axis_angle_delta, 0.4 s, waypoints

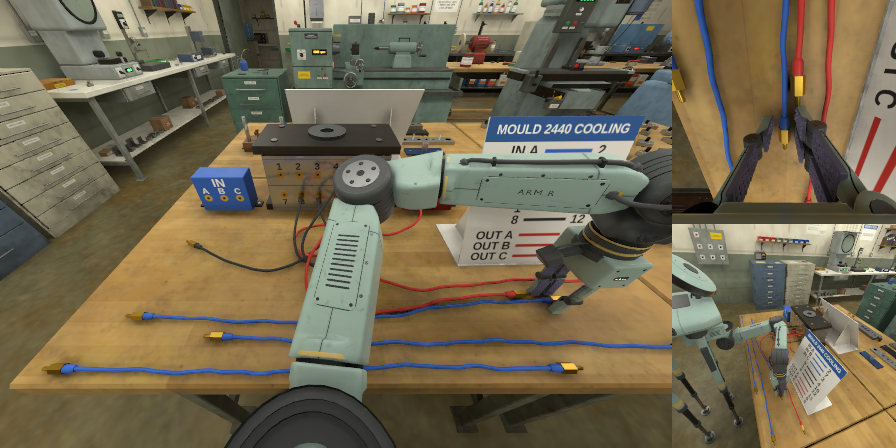R 357 -473 20, -1 -7 -100, 97 -24 1, 26. Base. Head -14 41. Camera 237 -21 405, 73 -19 -66, -25 -97 0

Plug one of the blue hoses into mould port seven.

position: 0.1 0.1 0.0; rotation: -0.94 0.34 0.06 4.0; gripper: 2.6
base: 0.0 0.0 0.0
head: 0.0 -0.1
